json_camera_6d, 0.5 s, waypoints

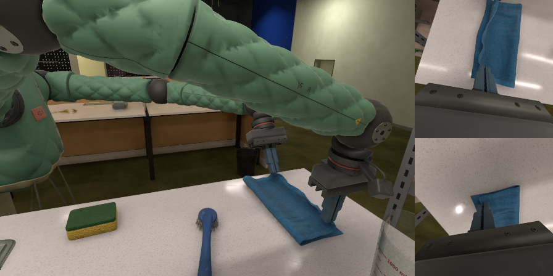R 257 163 484, -4 91 42, -95 9 -28, 2. L 196 92 670, 17 95 -25, -96 10 -28, 2. Camera 360, 1 -94 -34
{"right": {"position": [0.257, 0.163, 0.484], "rotation": [0.296, 0.414, -0.861, -0.955, 0.094, -0.283], "gripper": 0.002}, "left": {"position": [0.196, 0.092, 0.670], "rotation": [0.241, -0.287, -0.927, -0.956, 0.096, -0.279], "gripper": 0.002}}

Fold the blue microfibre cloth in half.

{"right": {"position": [0.265, 0.181, 0.494], "rotation": [0.296, 0.408, -0.864, -0.954, 0.094, -0.283], "gripper": 0.020}, "left": {"position": [0.203, 0.109, 0.680], "rotation": [0.242, -0.286, -0.927, -0.956, 0.094, -0.279], "gripper": 0.020}}
